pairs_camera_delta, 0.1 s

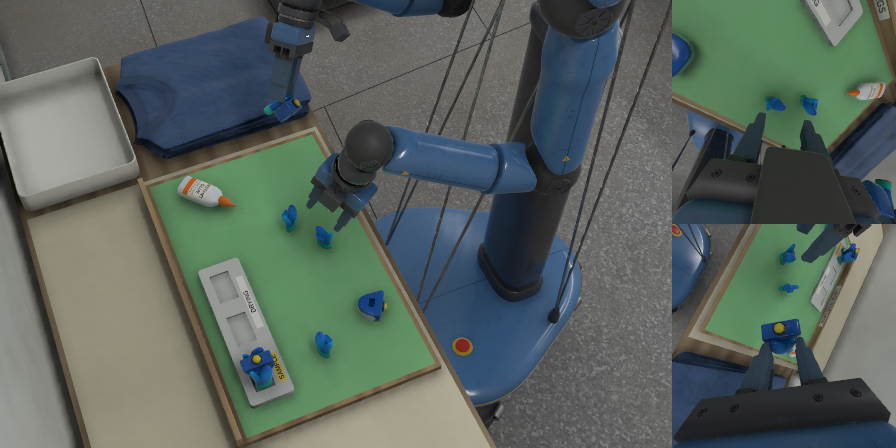R -96 -234 1634, -22 91 34, -29 27 -92, 33. L -14 -22 1588, -29 43 85, -77 -64 7, 51. Base. Camera 1403, -1 -57 -82

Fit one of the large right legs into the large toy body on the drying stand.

R: position x=-1 y=+0 z=+0 rotation rx=+0.0 ry=+0.1 rz=+0.0 grip=-32 | L: position x=+6 y=+10 z=+9 rotation rx=+1.4 ry=+0.2 rz=-5.8 | base forward=+0 left=+0 turn_left=+0.0
